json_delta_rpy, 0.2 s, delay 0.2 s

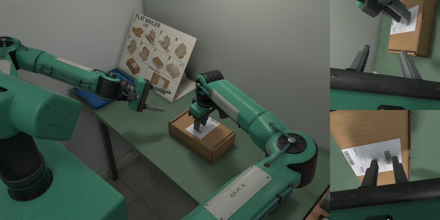R 644 13 90, 2 15 -99, -99 10 -1, 29. L 592 142 172, 70 -58 -42, -48 5 -87, 61. Base. Camera -17 -411 826, 57 51 -65, 65 -76 -3

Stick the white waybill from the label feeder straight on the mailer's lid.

{"right": {"position": {"x": -8.0, "y": -28.9, "z": 18.9}, "rotation": {"roll": -1.4, "pitch": 0.3, "yaw": 0.0}}, "left": {"position": {"x": 1.5, "y": 5.0, "z": 6.4}, "grip": 0.73}}
